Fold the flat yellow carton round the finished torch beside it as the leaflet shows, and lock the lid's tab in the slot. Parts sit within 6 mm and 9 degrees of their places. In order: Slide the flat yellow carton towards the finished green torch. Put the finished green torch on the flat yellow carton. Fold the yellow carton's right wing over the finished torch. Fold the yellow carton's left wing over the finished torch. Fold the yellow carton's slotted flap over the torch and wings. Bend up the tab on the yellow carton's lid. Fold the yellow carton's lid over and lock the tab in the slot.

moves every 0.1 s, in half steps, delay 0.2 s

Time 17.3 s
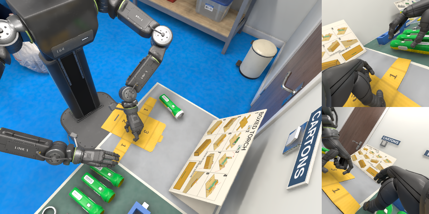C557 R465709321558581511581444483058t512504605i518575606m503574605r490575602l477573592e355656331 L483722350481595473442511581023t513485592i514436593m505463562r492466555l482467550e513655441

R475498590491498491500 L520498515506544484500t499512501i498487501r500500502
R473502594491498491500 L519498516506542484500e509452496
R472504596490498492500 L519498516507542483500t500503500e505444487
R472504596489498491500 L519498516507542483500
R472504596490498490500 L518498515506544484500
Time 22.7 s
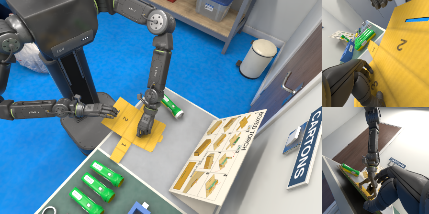C557 R458710371571570499570429498056t512506604i518575606m503574605r490575602l477574592e337691367 L498727360508600496544500590033t512491591i513429592m505463562r492466555l482467550e511627431

R484544509 L505432514e506446523
R476522512 L510420522e511438536
R468502517 L513418530e512438545
R474492516 L510440525e509458533
L505470514500500500500
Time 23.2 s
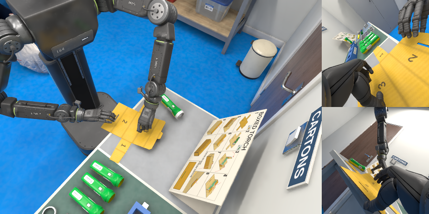C557 R454723373571570499570429498057t512505604i518575606m503574605r490575602l477574592e334693375 L499715362508600496544500590032t512491591i513430591m505463562r492466555l482467550e512617434

L501492504
hold
hold
hold
hold
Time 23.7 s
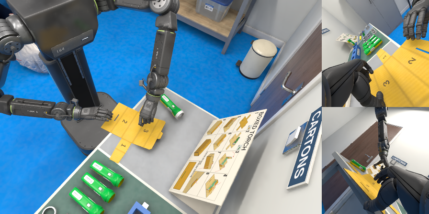C557 R451722374571571499571429498057t512505604i518575606m503574605r490575602l477574592e331692376 L500708365508600496544500590032t512491591i513430591m505463562r492466555l482467550e513611438

hold
R498500504 L498498501
hold
hold
hold
hold
